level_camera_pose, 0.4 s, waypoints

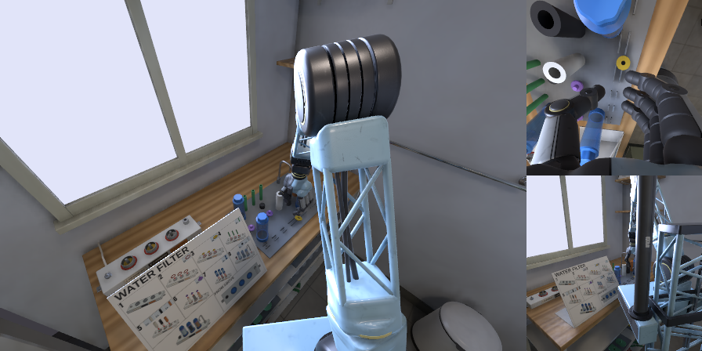R 141 691 615, -2 100 0, 78 1 -63, 31, tips 0 -28 176, 30 26 178, 0 26 178, -30 25 178. Base. Camera 1636, 0 64 77, 100 0 0
R535673404498600500578501437031t500500500i500500500m500500500r500500500 B500500500

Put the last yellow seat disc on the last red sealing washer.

R545687407499600501567501426031t500501500
